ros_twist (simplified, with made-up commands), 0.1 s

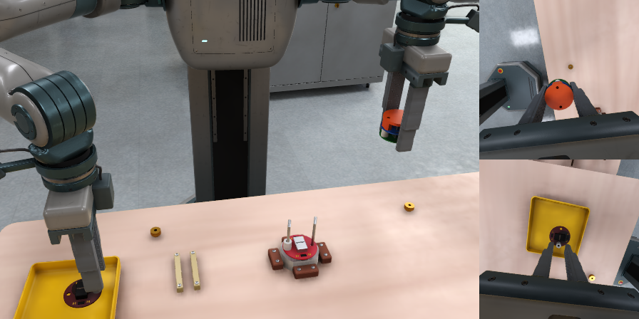R 688 -237 39, 0 0 -100, -100 -9 0, 26. L 501 251 134, -1 0 -100, 99 10 -1, 52. Camera 1161 -69 532, -83 7 -55, 8 100 0

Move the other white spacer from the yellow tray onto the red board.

right_twist: {linear: {x: 0.004, y: 0.002, z: -0.041}, angular: {x: 0.00, y: 0.00, z: 0.00}}
right_gripper: {position: 0.026}
left_twist: {linear: {x: 0.000, y: 0.000, z: 0.000}, angular: {x: 0.00, y: 0.00, z: 0.00}}
left_gripper: {position: 0.042}
